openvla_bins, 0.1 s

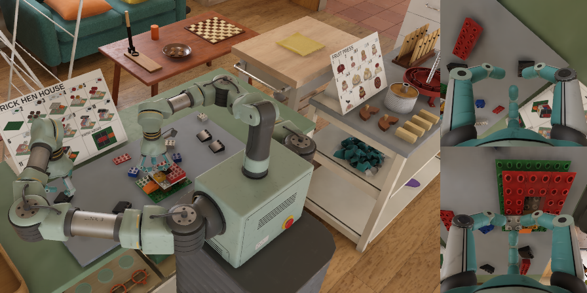R -232 77 1510, -4 75 66, 22 65 -73, 27, tips 0 -22 133, 18 10 133, -18 10 133. L -501 138 1355, -5 76 65, -95 16 -26, 32, tips 0 24 132, 21 -12 132, -20 -12 132. Base. Camera 1965, 6 -76 -65

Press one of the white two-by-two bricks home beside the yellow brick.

127 128 127 128 128 128 50 128 128 128 128 128 128 128 128 128 128 128 128 128 128 128 57 128 128 128 128 128 128 128 128 128 128 128 128
